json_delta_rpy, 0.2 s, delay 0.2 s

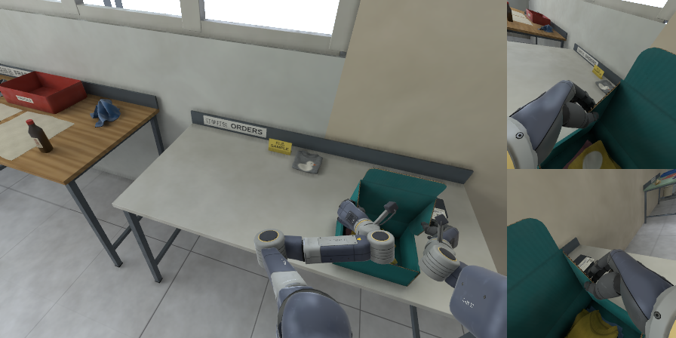R 586 -128 235, 81 27 -53, 36 -93 6, 0, tips 15 39 124, 21 56 126, 4 52 126, -13 49 121, -27 50 109. L 586 103 233, 81 -27 -53, -35 -93 -6, 0, tips 15 -41 125, 20 -58 126, 5 -54 126, -12 -53 121, -28 -50 109. Base. Camera -106 276 923, 72 22 -66, 32 -95 4

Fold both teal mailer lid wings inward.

{"right": {"position": {"x": -6.0, "y": 0.0, "z": -6.9}, "rotation": {"roll": 0.0, "pitch": -1.6, "yaw": 0.0}}, "left": {"position": {"x": -6.3, "y": 0.2, "z": -6.8}, "rotation": {"roll": 0.1, "pitch": -1.6, "yaw": 0.2}}}
